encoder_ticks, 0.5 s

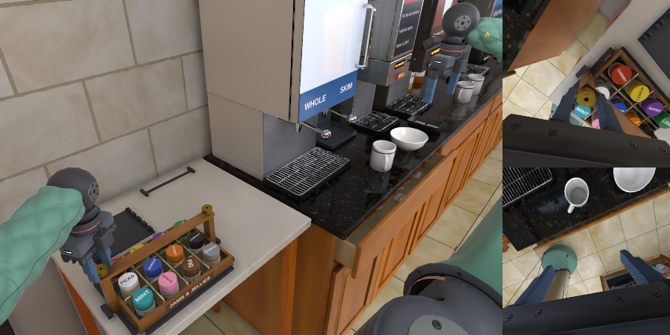R joints 149 89 -122 122 -74 112 -143, 509 -538 329, 0 0 -100, 0 -100 0, 110. L joints 107 78 -106 118 93 -89 -101, 631 473 133, 0 0 -100, 64 -77 0, 36. Torso joints 683. Base. Camera 6 503 717, 70 -48 -53, -58 -82 -2
3746,3055,657,3440,1209,3319,416,110,3271,2933,839,3391,3110,1038,903,36,683,0,0,2048

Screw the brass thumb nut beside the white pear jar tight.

3746,3056,657,3440,1208,3318,415,110,3265,2932,843,3389,3109,1038,1607,36,683,0,0,2048
